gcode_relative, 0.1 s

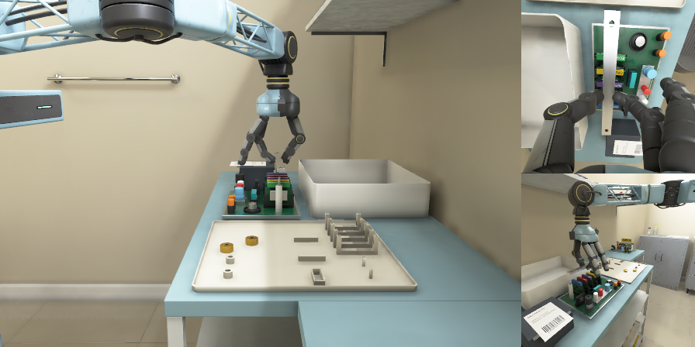R 744 280 138, 2 -1 -100, -99 -12 -2, 13, tips 0 -19 175, 30 96 176, 0 17 177, -30 95 176. Camera 830 -856 321, -12 97 -20, 99 12 0

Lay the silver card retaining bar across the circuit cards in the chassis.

G91 G1 X-1.0 Y2.9 Z-2.8 A0.1 B0.0 C0.0 S0.0
